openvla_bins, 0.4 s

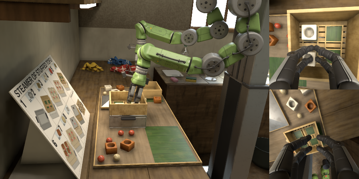R 35 -158 1619, -4 94 34, 19 -33 93, 12, tips 18 -14 147, 18 14 146, -18 14 147, -18 -14 147. L -12 60 1205, -28 93 22, -10 -25 96, 0, tips 18 6 146, 18 -7 146, -18 -9 147, -18 10 146. Base. Camera 1369, 4 -94 -34

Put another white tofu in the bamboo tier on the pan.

128 128 128 128 128 128 26 128 128 128 128 128 128 128 128 128 128 128 128 128 131 130 128 128 128 0 128 128 128 128 128 128 128 127 129 128 128 128 128 128 128
